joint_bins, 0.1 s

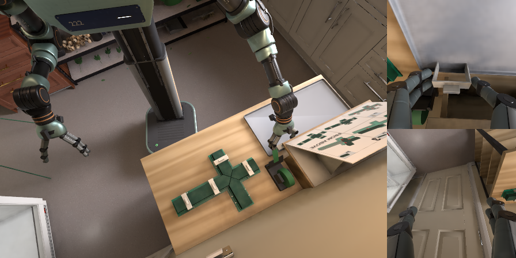R joints -27 17 133 8 -69 -86, 408 -272 246, 60 1 -80, -12 99 -8, 126, tips 0 -75 146, 12 74 147, -12 74 147. L joints -11 42 64 48 -31 -89, 402 603 48, 46 17 -87, -35 94 0, 74, tips 0 45 145, 12 -45 147, -12 -45 147. Torso joints 917. Base. Camera 634 241 943, -37 -4 -93, 9 99 -7

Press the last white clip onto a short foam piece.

128 128 128 128 128 128 255 128 128 128 128 128 128 128 128 128 128 128 128 128 128 128 130 128 128 128 128 128 128 128 128 128 128 128 128 128
